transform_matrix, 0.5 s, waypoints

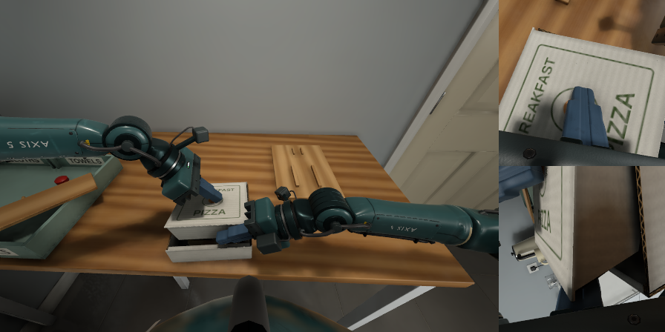R 306 52 981, 0 91 -42, 2 -42 -91, 0. L 397 77 1000, 10 -57 -82, -99 -17 0, 0. Base. Head 0 40. Camera 114 0 1330, 77 0 -64, 0 -100 0
right matrix: 1.000 0.016 -0.004 0.306 0.010 -0.423 0.906 0.052 0.012 -0.906 -0.423 0.981; gripper: 0.000
left matrix: 0.136 -0.986 0.097 0.397 -0.808 -0.167 -0.566 0.077 0.574 -0.001 -0.819 1.000; gripper: 0.000
base: 0.000 0.000 0.000
head: -0.002 0.699

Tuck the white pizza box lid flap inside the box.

right matrix: 1.000 0.025 -0.015 0.288 0.024 -0.421 0.907 0.051 0.016 -0.907 -0.421 0.981
left matrix: 0.138 -0.987 0.088 0.388 -0.811 -0.163 -0.562 0.077 0.569 0.006 -0.822 0.976
